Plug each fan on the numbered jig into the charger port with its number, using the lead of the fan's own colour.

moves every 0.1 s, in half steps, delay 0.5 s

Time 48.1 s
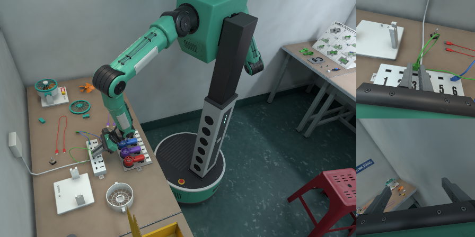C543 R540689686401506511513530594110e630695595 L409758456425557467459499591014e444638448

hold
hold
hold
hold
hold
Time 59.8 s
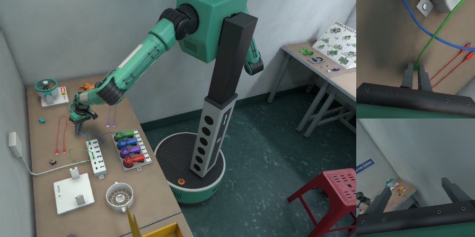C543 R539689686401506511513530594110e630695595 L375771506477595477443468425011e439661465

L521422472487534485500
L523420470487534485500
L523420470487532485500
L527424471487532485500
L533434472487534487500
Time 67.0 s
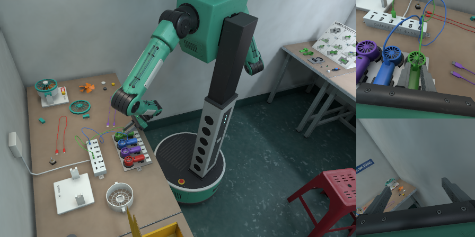C543 R540689686401506511513530594110e630695595 L441764502427556461453499588022e455671460

L528430514505498489500
L519424508508500481500
L512424503513500476500
L508426502516500473500
L506432501517500471500
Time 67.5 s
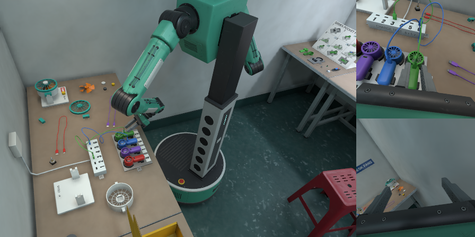C543 R540689686401506511513530594110e630695595 L447755505428558461452500588022e455670458

L508438502515500470500
L508450502513500476500
L505468503509500486500
L503484503504500493500
L502494500
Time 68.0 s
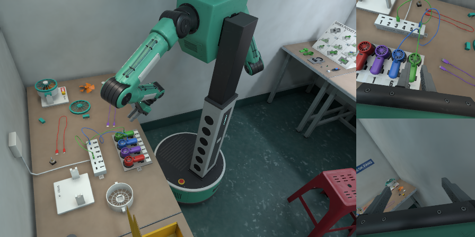C543 R540689686401506511513530594110e630695595 L449738506442575469453499588022e446649451

hold
hold
hold
hold
B500501501
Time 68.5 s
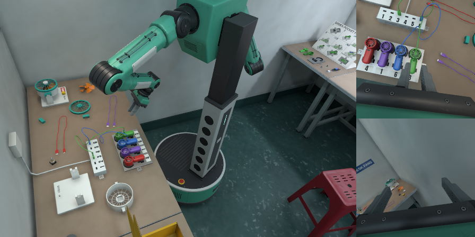C543 R540689686401506511513530594110e630695595 L450730506452584474453500588022e440635450

B500503506
B500506514
B501509522
B501512529
B501514536
B501517544
B501520551
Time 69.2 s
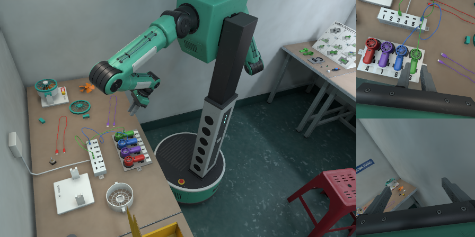C543 R538689686401506510512531595110e629695595 L451730504452584474452500588022e442635447

B501523557
B500526562
B501527567
B501529571
L502498500 B501531577
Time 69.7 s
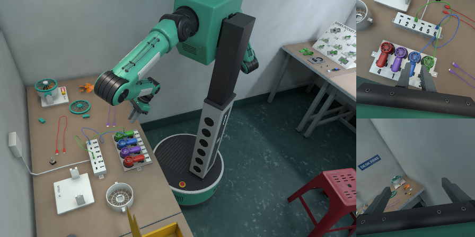C543 R518689677400506498500530595110e618695599 L454730486456584468441500581022e453635427

B500532580
B500533583
B500534585
B500535586
B500536588
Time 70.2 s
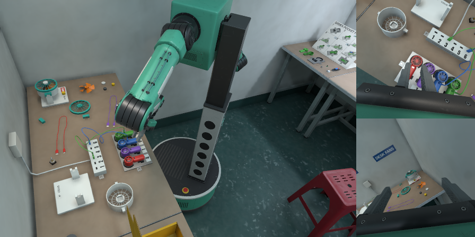C543 R483689654404506474477530592110e598695602 L466730454465584458424500564022e481635395

B500536589
B500535588
B500535587
B501534585
B501533582
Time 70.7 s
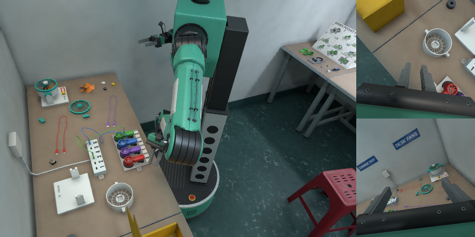C543 R446689609418506444448530580110e574695600 L496730415481584449407500536022e525635366

B501532579
B500530574
B500529571
B500527567
B501525561
